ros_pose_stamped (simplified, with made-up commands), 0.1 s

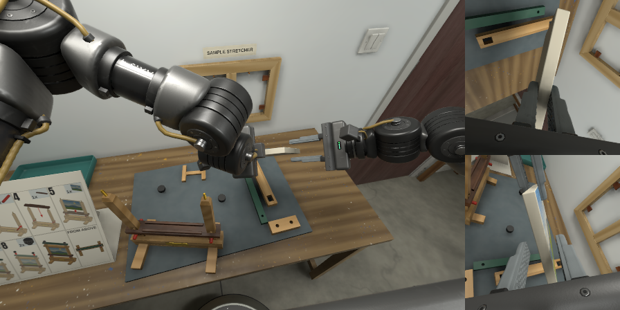R 462 -224 309, 42 76 -49, 78 -3 62, 36. L 476 -115 298, 56 -40 -73, 78 -3 62, 14. Base. Camera 129 -11 696, 66 -9 -75, -14 -99 0
right_pose: {position: {x: 0.4616, y: -0.2242, z: 0.3092}, orientation: {x: -0.516, y: -0.693, z: -0.500, w: 0.069}}
right_gripper: {position: 0.0356}
left_pose: {position: {x: 0.4756, y: -0.1151, z: 0.2983}, orientation: {x: 0.712, y: 0.596, z: 0.092, w: 0.359}}
left_gripper: {position: 0.0136}
base: {forward: 0.0000, left: 0.0000, turn_left: 0.000}

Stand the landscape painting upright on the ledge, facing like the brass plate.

right_pose: {position: {x: 0.4493, y: -0.2458, z: 0.3227}, orientation: {x: -0.514, y: -0.693, z: -0.500, w: 0.069}}
left_pose: {position: {x: 0.4745, y: -0.1155, z: 0.2989}, orientation: {x: 0.712, y: 0.595, z: 0.092, w: 0.361}}
left_gripper: {position: 0.0100}
base: {forward: 0.0001, left: 0.0000, turn_left: 0.000}
